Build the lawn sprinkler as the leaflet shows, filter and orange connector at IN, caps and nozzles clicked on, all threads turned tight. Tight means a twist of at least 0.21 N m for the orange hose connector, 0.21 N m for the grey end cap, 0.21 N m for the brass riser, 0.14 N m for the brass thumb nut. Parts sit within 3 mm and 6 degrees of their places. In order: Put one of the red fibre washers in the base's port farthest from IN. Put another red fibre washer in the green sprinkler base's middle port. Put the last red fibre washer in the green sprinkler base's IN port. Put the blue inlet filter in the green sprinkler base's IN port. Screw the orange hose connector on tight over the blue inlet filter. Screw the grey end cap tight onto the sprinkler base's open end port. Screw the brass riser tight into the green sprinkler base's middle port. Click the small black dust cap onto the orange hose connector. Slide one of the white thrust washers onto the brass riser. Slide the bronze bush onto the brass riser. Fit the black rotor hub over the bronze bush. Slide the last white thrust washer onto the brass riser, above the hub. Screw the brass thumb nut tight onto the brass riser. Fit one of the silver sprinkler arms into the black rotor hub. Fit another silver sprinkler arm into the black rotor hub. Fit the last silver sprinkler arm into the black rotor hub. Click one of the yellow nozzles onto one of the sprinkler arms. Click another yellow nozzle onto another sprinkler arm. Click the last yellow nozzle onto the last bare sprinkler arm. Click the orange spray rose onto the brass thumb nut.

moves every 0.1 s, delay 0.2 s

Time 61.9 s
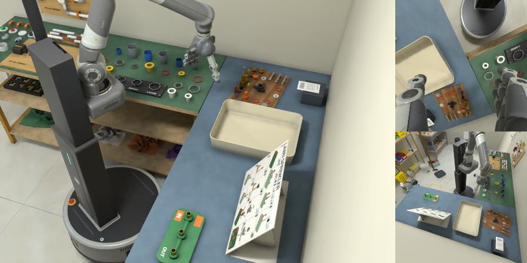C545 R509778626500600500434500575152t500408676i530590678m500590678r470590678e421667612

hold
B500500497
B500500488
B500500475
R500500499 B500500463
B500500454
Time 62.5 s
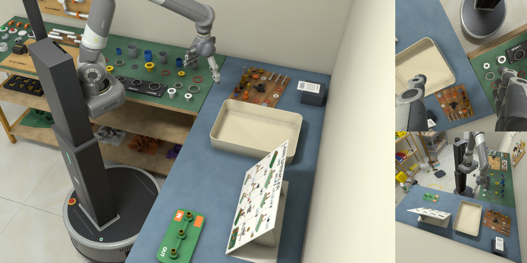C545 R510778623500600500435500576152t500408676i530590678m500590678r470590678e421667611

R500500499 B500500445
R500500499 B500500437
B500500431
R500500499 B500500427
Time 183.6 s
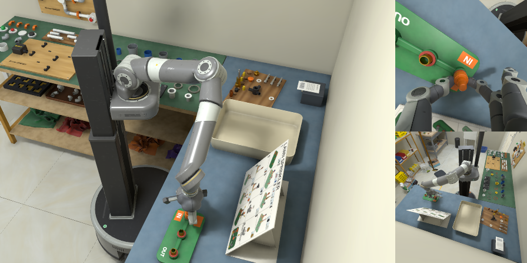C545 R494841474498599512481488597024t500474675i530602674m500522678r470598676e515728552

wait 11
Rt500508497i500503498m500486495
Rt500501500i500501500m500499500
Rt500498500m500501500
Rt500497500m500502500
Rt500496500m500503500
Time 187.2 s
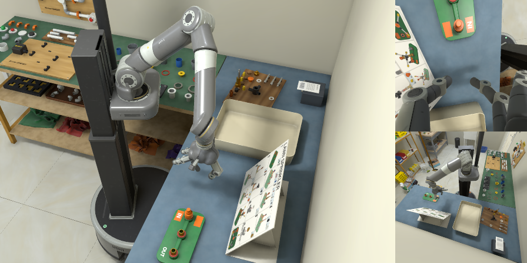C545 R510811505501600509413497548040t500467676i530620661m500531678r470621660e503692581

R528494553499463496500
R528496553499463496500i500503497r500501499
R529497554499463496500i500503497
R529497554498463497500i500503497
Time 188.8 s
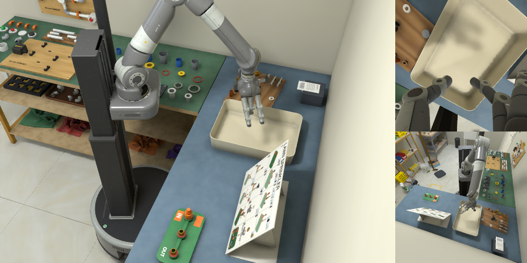C545 R562810600508600501527499404040t500467676i530622659m500531678r470625657e483677616

R528516552496463498500
R527520550496463498500i500502498
R525524548496463499500
R521532540496465499500
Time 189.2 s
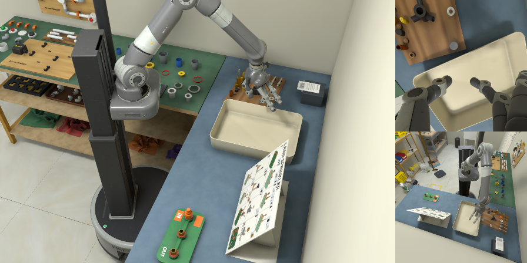C545 R575816623510600499575492435040t500467676i530623659m500531678r470625657e490684622

R516542528496468498500
R509541516497477498500i500503497
R503530505499490499500
R501517499
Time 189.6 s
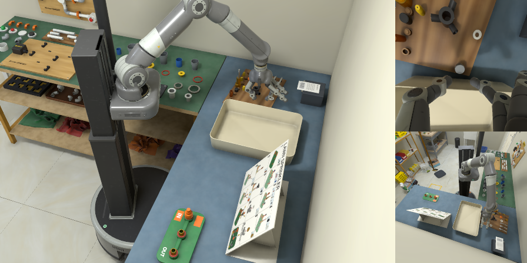C545 R583832639511599498598489482040t500467676i530623659m500531678r470625657e501697628

hold
R499501499
R499500500
hold
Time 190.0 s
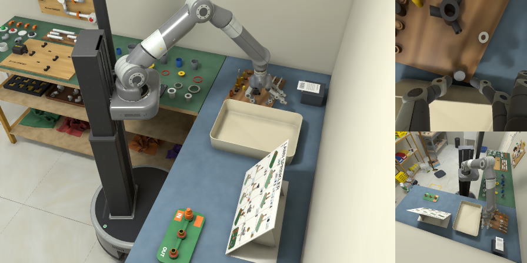C545 R584838640512599498598488486040t500467676i530622659m500531678r470625657e505702629

hold
R500500499
R500500498
hold
hold
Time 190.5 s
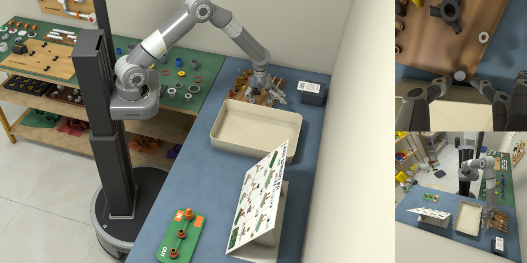C545 R584838640512599498598488486040t500467676i530622659m500531678r470625657e505702629

hold
R500510500
R501520500
R501522500
R500517500
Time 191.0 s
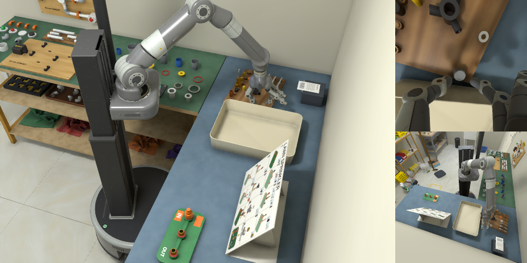C545 R584840639512599498598488486040t500467676i530622659m500531678r470625657e505703629

R499509500
hold
hold
Rt500504500i500502498m500495500
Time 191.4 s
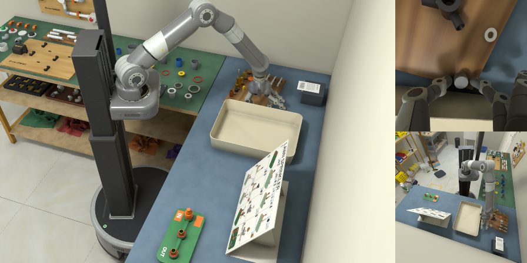C545 R584847640512599498598488486040t500467676i530622659m500531678r470625657e508708630

Rm500494500
Rt500504500
Rt500504500m500494500
Rt500504501m500494500
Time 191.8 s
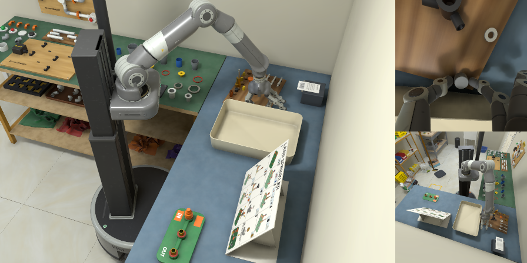C545 R584847640512599498598488486033t500470676i530622660m500527678r470625657e508708629

Rt500499500m500499499
Rt500505499i500502498m500491497r500498502
Rt500511496i500498501m500483493r500494505
Rt500516495i500494505m500477491r500493506
R500496500i500493506r500492506
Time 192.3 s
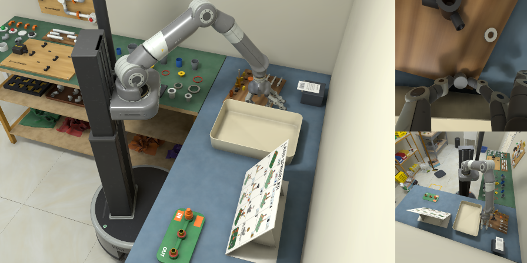C545 R584847640512599498598488486029t500471676i530621660m500524678r470625657e508707629

R500491500t500516495i500494504m500478492r500492506
R500485500i500495504r500492506
R500482499i500495503r500492505
R500487500i500494504r500492505
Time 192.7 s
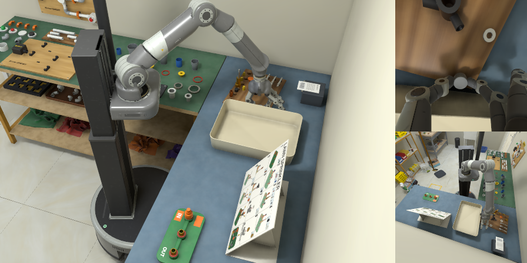C545 R584845640512599498598488486026t500473676i530613667m500522677r470616664e507706629

R500495500r500492505
Ri500495503r500492505
R500500500r500492505
hold
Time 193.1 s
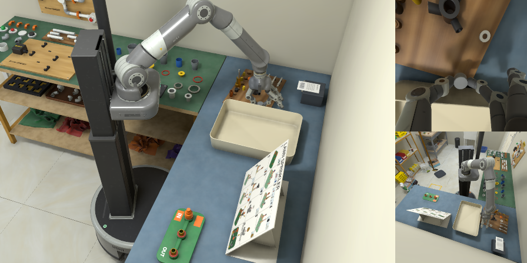C545 R584840639512599498598488486026t500473676i530606671m500522678r470606670e505703629

Ri500498501r500496502
hold
R500500501
Ri500498501r500499500
